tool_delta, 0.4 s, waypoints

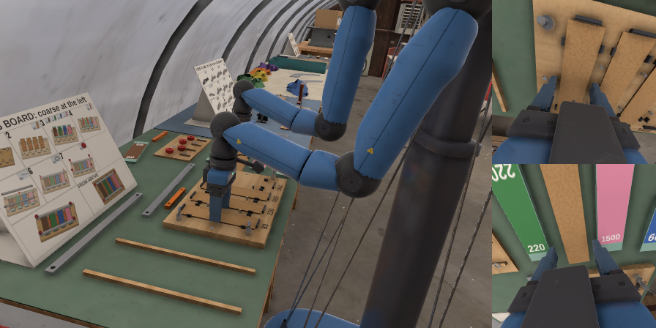R 16 485 1273, 0 100 0, 98 0 -20, 70. L -24 491 862, 0 100 0, 24 0 97, 66. Base. Camera 530, 3 38 92, 100 -9 0

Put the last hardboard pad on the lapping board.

R537502520 L481451449500500485500 B500500500
